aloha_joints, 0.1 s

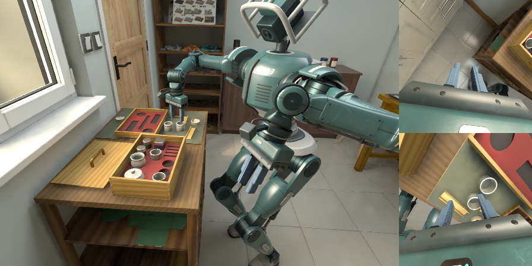R joints 84 71 -90 125 -95 86 28, 360 -286 105, 0 0 -100, 44 -90 0, 56. L joints 112 89 -96 126 -92 87 -144, 387 378 232, 34 0 -94, -1 -100 -1, 26. Torso joints 333. Base. Camera 638 694 578, -33 -81 -49, -93 37 1
[1.958, 1.559, -1.670, 2.193, -1.608, 1.523, -2.515, 0.24, 1.458, 1.242, -1.573, 2.185, -1.666, 1.503, 0.489, 0.51, 0.333, 0.000, 0.000, 0.000]

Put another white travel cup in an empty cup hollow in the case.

[1.957, 1.558, -1.670, 2.192, -1.609, 1.523, -2.515, 0.24, 1.422, 1.363, -1.584, 2.225, -1.689, 1.465, 0.430, 0.51, 0.333, 0.000, 0.000, 0.000]
